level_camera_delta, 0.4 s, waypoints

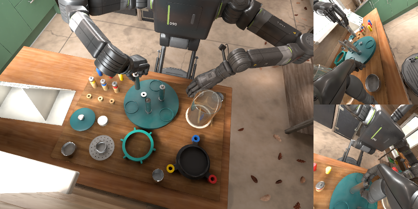R -77 567 417, -1 100 -1, 58 1 81, 17, tips 15 29 124, 24 61 125, 6 61 125, -10 42 56, -22 42 51. L 217 691 436, 0 100 0, 98 0 19, 96, tips 15 12 123, 21 -106 124, 4 -106 125, -13 -107 122, -28 -104 102. Base. Camera 755, 1 89 45, 100 -1 0

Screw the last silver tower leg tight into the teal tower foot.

R522539500500467500485t501513496i499494498m500494497r500500500l501499501 L501500500 B500500500
